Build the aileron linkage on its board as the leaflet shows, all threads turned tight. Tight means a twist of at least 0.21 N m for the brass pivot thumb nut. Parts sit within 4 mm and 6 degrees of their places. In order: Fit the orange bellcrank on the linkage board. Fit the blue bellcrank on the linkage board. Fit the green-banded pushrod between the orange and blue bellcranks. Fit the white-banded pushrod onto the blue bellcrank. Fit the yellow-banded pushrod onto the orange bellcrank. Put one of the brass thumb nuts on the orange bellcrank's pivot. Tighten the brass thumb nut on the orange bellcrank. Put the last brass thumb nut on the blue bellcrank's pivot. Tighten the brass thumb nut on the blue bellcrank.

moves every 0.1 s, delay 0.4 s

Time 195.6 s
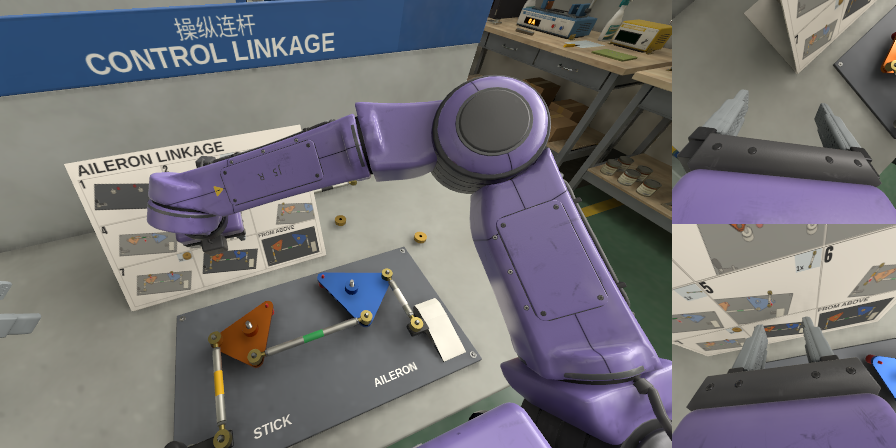C546 R446605341485586549595500531050e536535311 L377601302528585545585500448094e372572194 E480546

hold
hold
hold
R514500503497497498500 B500500500
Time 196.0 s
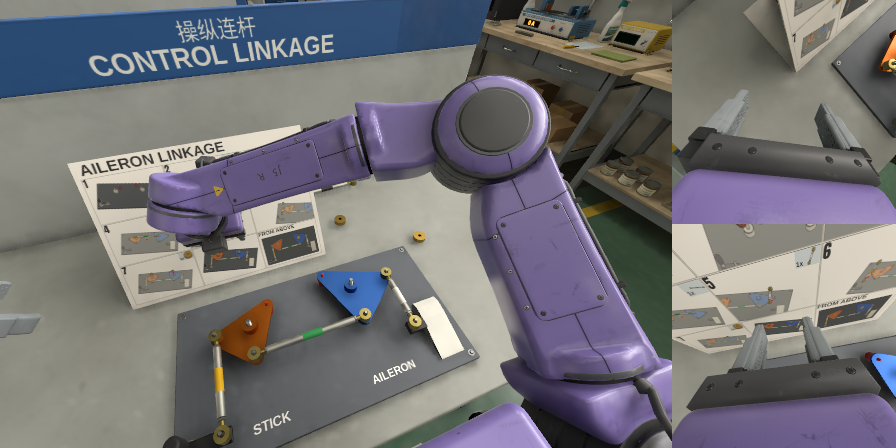C545 R446604341484586549595500531050e535535312 L377601302528585545585500448094e371572196 E480546

R528500508494494497500
R546500513490490495500
R557500516488488494500
R563500517486486493500
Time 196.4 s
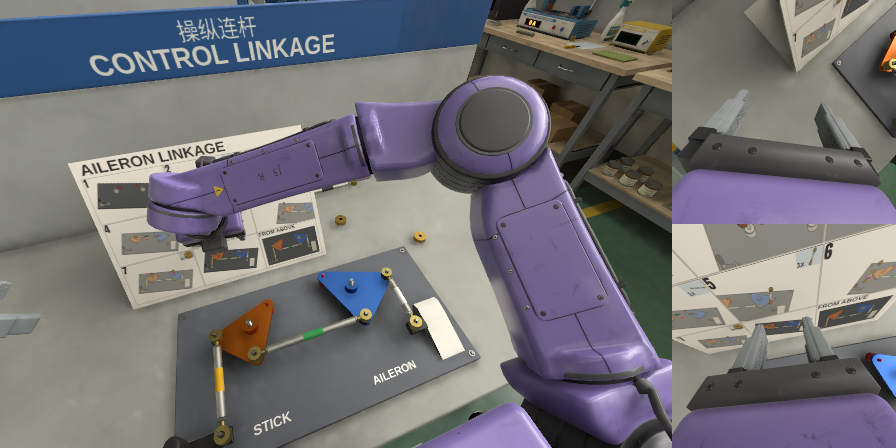C545 R446604342484586549595500531050e535535312 L377601302528585545585500448094e371572196 E480546

R564500517485486492500
R564500517485486492500
R565500518486486492500
R564504521488488493500
